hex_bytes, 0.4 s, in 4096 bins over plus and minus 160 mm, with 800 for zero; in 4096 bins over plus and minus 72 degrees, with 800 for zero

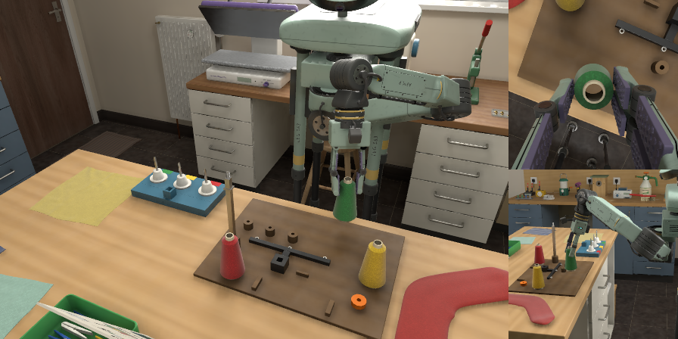R 194 525 760, -1 95 -31, -100 1 5, 39. Base. Camera 1576, -2 53 85, 100 3 0

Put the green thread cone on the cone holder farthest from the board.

673C616D079C7DA94DBFA800800800
